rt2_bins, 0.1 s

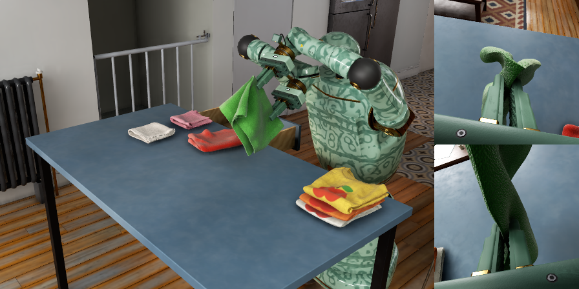R 517 35 1004, 84 11 -54, 10 -99 -5, 8. L 576 36 1122, 81 11 -57, 10 -99 -5, 8. Base. Camera 1441 1246 1553, -47 -79 -40, -86 51 0

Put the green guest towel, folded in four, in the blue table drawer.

0 128 128 128 128 128 128 255 128 128 128 128 128 128 243 109 119 126
